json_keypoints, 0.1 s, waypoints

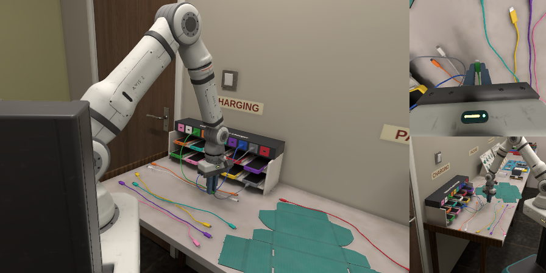R 282 -394 63, 0 0 -100, -37 93 0, 12. Base. Camera -480 -135 537, 91 -26 -31, -25 -97 7
{"arm": {"points": [282.7, -393.7, 183.2, 288.2, -408.8, 63.3, 276.4, -379.5, 63.2]}, "base": [0.0, 0.0, 0.000]}

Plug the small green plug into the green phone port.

{"arm": {"points": [334.3, -363.7, 262.5, 339.4, -371.6, 142.4, 327.3, -355.6, 142.5]}, "base": [-0.1, 0.0, 0.000]}
